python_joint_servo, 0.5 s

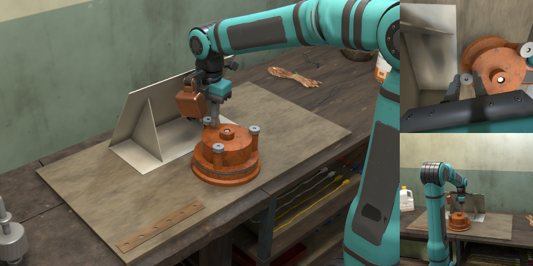R joints 0 -5 119 0 66 -105, 572 1 124, 0 0 -100, -97 -26 0, 27. Camera -312 791 841, 64 -55 -54, -65 -76 0
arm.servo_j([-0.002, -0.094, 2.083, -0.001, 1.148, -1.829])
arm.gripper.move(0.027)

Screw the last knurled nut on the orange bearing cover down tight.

arm.servo_j([-0.003, -0.093, 2.083, -0.001, 1.149, -1.288])
arm.gripper.move(0.019)
